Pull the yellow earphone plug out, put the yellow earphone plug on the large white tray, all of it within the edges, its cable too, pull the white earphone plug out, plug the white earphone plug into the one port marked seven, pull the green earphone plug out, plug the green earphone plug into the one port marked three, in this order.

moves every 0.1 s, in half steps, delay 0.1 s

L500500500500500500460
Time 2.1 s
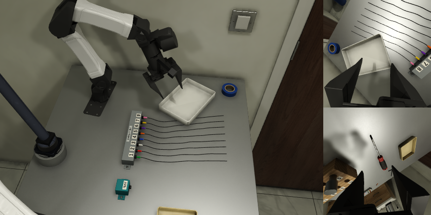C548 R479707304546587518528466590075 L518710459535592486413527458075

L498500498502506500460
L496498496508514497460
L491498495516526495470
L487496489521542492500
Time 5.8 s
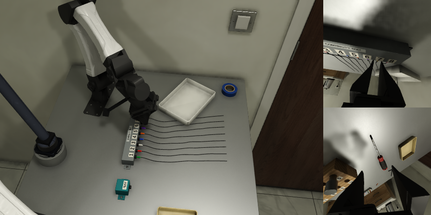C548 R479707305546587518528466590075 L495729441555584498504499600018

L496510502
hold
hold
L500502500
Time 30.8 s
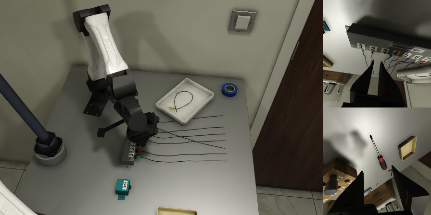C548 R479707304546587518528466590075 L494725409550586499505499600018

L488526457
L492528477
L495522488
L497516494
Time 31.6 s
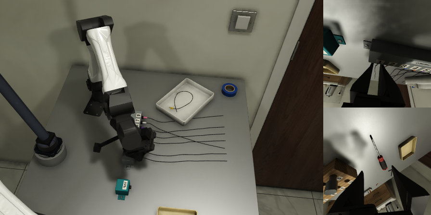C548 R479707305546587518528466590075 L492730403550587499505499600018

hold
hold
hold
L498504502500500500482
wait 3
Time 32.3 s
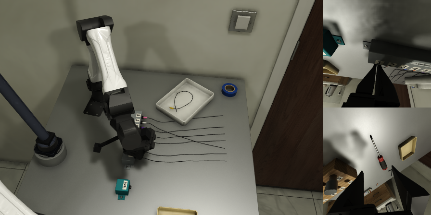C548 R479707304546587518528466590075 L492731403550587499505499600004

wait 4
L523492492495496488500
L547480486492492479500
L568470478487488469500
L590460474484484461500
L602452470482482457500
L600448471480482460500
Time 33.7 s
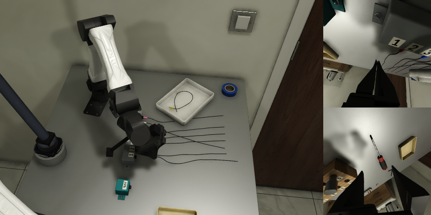C548 R479707304546587518528466590075 L503726402559581498500502600004

L498508538506508522500
L504506546
L502508548
L494512543
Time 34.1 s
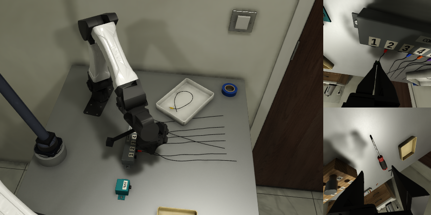C548 R479707304546587518528466590075 L502728409549587499505499600004

L489514529
L486512517
L489506511500500498500
L491504509
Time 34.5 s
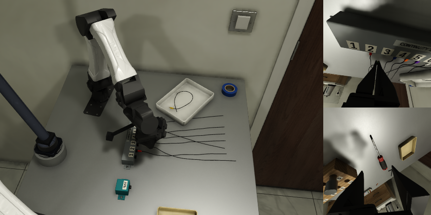C548 R479707305546587518528466590075 L500730414549587499505499600004

L491502507
L490500505
L492500503500500500500
L494500503
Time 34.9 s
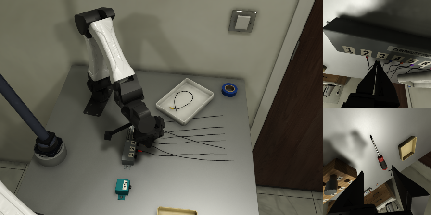C548 R479707304546587518528466590075 L498731415549587499505499600004

hold
hold
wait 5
L494498503
L490498503502498498500
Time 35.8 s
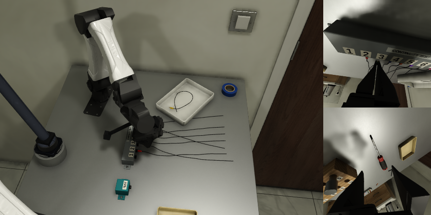C548 R479707305546587518528466590075 L498731415549587499505499600004

L488500503
L486500503
L486500503500500500500
L486498503
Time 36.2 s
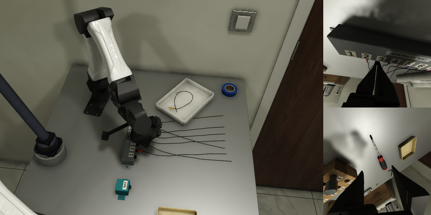C548 R479707305546587518528466590075 L496731416550587500504498600004

L490500503
L490500503
L490502505502500502500
L484504505503502506500
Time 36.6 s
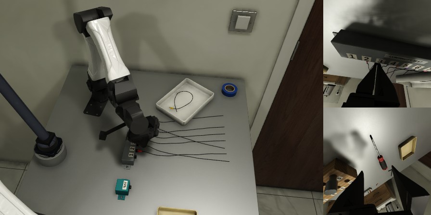C548 R479707305546587518528466590075 L495731416550587500504498600004

L477506510505502508500
L469508513505504512500
L463514517507504515500
L458518520510506519500
L450524527512506521500
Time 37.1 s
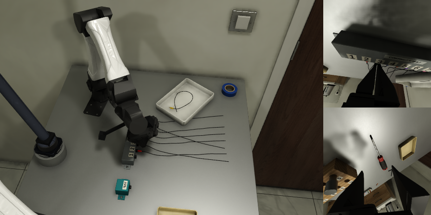C548 R479707304546587518528466590075 L494731416549587500504498600004

L445528531514508525500
L443526531
L440524530512508525500
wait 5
L415526538517510537500
L392528548520514546500
L373530558523516554500
L360534567528516562500
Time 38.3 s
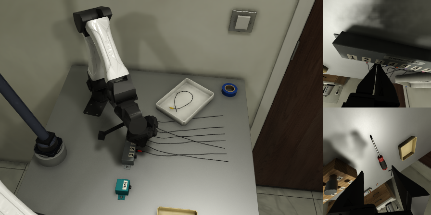C548 R479707305546587518528466590075 L493731416549587500505497600004

L350536574530516565500
L348534576530516567500
L367532565527516558500
L390528552523512548500
L413524538517510537500
L438520526513510527500
L459512516507506515500
L481504508505504506500
L502494500500500496500
L519488490497498488500
L523486488497498486500
L521486490
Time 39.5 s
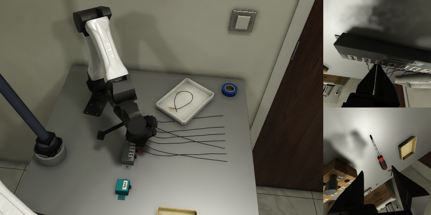C548 R479707305546587518528466590075 L493731416550587499504499600004

L508492495499500494500
L494500503500502502500
L492500505502502504500
hold
L492500505
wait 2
L492500505502502504518
hold
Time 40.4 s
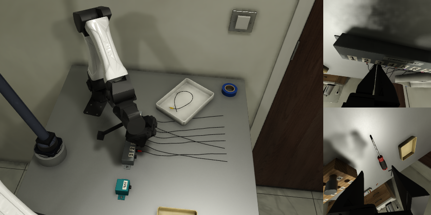C548 R479707304546587518528466590075 L493731416550586500504498600006

hold
L494500501500502502500
L498492500
L506482499500500500500
L508462499498500498500
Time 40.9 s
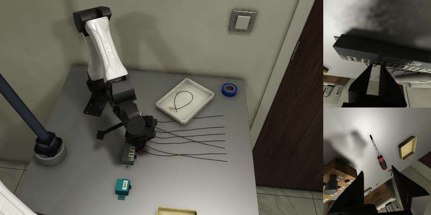C548 R479707304546587518528466590075 L493730417549587500504497600022

L508440503
L508416517496502498500
L507402533498508496500
L506406548497514494500
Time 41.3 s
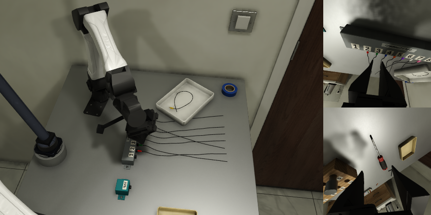C548 R479707304546587518528466590075 L494719418550587499505499600022

L507428550497518490500
L506454542497518490500
L503474532499514492500
L500488520500510496500
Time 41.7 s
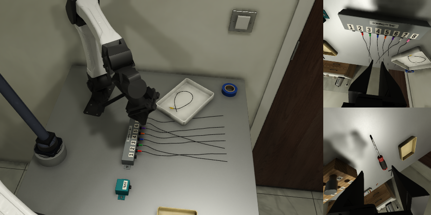C548 R479707305546587518528466590075 L496707426555583491516500599022

L499496510500504498500
hold
hold
hold
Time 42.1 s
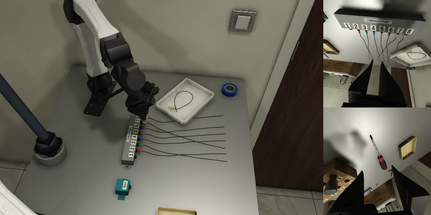C548 R479707305546587518528466590075 L495706428556583490519500598022

hold
hold
hold
hold
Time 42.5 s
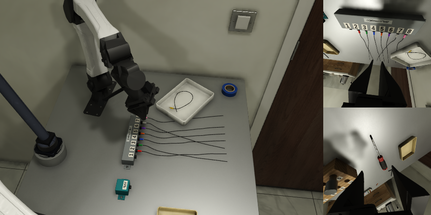C548 R479707305546587518528466590075 L495706428556583490519500598022

hold
hold
hold
hold
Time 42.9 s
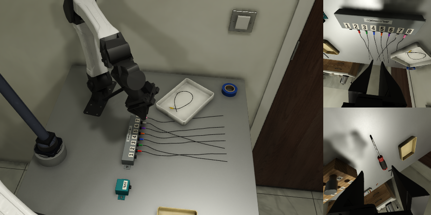C548 R479707305546587518528466590075 L495706428556583490519500598022

done
